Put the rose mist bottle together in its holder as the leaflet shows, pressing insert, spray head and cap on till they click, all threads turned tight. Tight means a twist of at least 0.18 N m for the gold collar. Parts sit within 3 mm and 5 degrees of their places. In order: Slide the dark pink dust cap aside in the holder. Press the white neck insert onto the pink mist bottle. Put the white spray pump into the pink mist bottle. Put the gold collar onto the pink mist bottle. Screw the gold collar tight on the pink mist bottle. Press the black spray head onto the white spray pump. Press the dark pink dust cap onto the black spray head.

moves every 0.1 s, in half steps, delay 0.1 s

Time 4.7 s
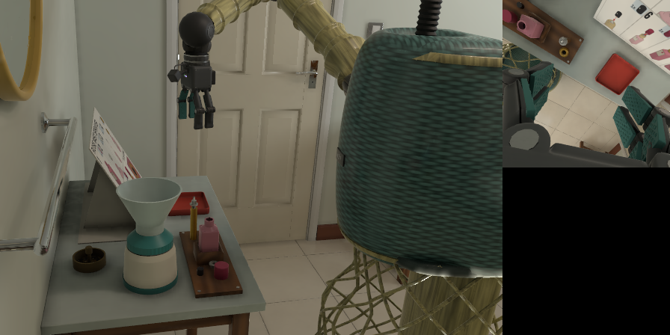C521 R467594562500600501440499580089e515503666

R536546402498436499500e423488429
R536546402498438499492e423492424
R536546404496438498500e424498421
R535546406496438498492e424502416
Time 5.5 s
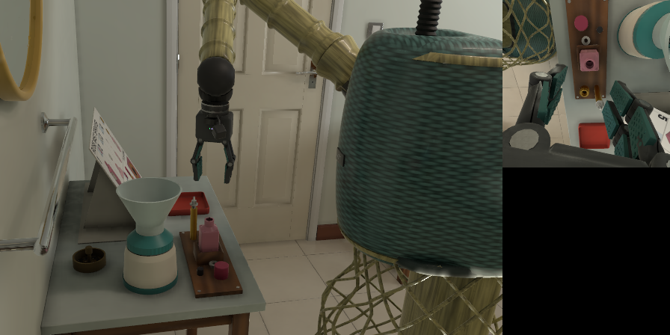C521 R483615520500600501400500497059e481502626

R533550410498440499500e437526394
R530548417496444498497e448528403
R525540432496454498500e459528422
R517530453497466501500e472524445
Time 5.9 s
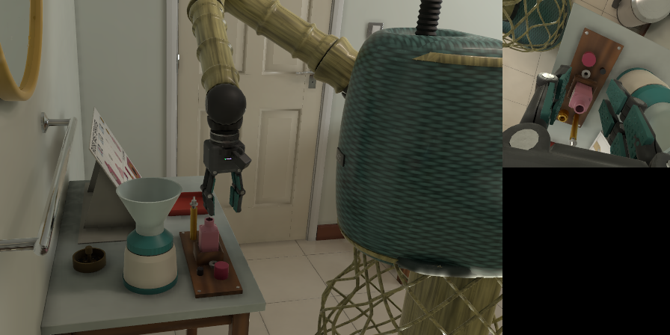C521 R489625503500600501410501457050e469508605

R508518473497480501500
R502506490
R501500498
hold
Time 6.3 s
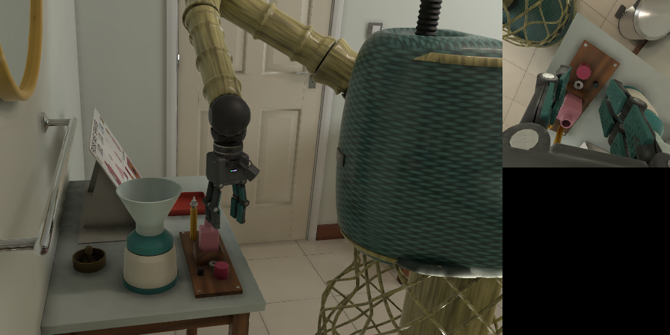C521 R490627499500600500414500449050e467510601

hold
R501508498
R501522498
R503544499e484526482
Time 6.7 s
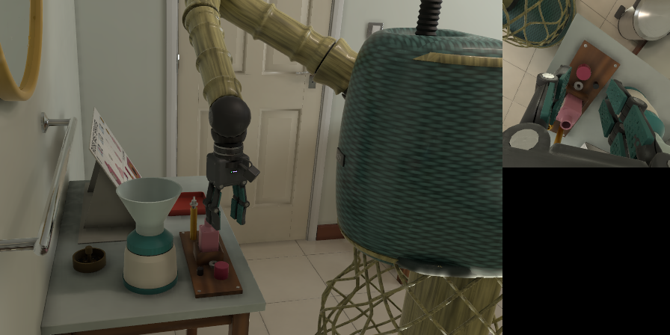C521 R490629499500600500414500449050e467510600

R503564499500498500497e478536476
R503574499e476544471
R503576497e475548469
R505566498499498502500e480542473
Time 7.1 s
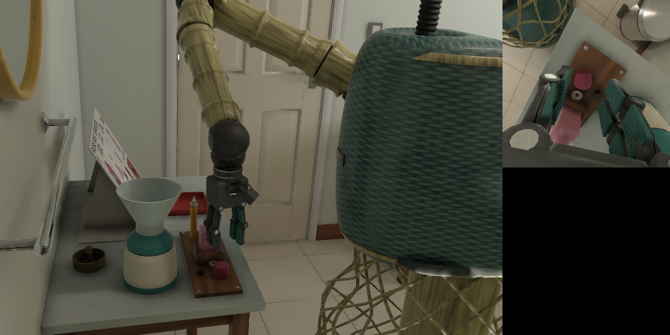C521 R491645499500600500414500449047e461520594

R503546499e487534481
R502526501
R500508500500500500500
R501500498
